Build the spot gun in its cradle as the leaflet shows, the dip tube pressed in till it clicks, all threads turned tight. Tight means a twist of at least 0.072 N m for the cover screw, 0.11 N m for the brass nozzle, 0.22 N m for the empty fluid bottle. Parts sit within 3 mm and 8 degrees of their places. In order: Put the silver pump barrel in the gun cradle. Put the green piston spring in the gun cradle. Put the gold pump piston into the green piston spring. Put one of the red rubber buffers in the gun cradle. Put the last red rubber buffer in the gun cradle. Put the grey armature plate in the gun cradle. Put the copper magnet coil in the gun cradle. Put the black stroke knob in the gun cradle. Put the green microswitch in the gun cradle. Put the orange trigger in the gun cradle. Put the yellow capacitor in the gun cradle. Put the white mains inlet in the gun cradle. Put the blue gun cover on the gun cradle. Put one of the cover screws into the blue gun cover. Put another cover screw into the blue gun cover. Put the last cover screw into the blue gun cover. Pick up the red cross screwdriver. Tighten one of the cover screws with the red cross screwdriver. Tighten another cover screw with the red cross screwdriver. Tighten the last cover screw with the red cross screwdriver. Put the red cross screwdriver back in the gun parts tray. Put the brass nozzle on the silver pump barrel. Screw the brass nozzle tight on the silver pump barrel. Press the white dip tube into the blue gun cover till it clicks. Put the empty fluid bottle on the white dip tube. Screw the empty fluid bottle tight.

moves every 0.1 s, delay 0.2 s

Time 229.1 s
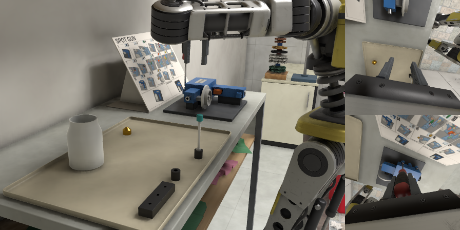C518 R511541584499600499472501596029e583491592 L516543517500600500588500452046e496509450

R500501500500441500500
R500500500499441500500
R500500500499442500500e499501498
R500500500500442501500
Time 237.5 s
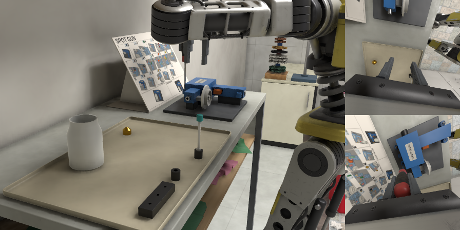C518 R511543584500600501579500439029e583489591 L516543517500600500588500452046e496509450

hold
hold
R500503500500501500500
hold
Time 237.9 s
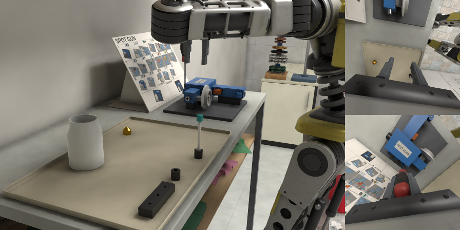C518 R511543584501600501548500412029e583488590 L516543517500600500588500452046e496509450

hold
R500498500
R500494500500496499500
R500493500500475500500
R500496499499453500500
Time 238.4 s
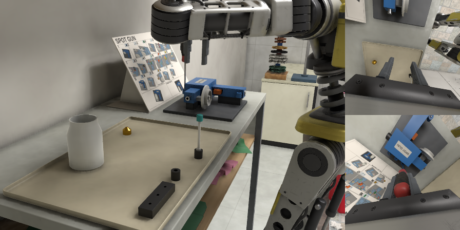C518 R511543584501600501547500412029e583488590 L516543517500600500588500452046e496509450

R500499500500444500500e502501502
R499500500500442500500
R500500500500441500500
R500501500499441500500e501501502
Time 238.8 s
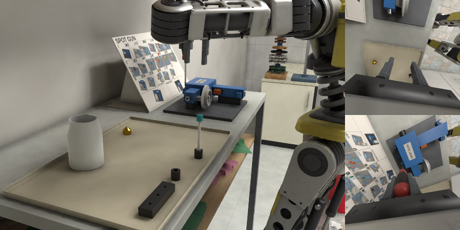C518 R511541584501600501588500453029e583488590 L516543517500600500588500452046e496509450

R500500501499442500500
R500499500500442500500
R500500500500441500500
R500500500500441500500e500502501
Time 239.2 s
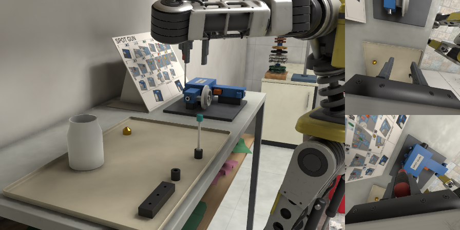C518 R511541584500600501596500529029e583489591 L516543517500600500588500452046e496509450

R500500500499442500500
R500500500499442500500
R500500500500441500500e500503500
R500500499500441501500
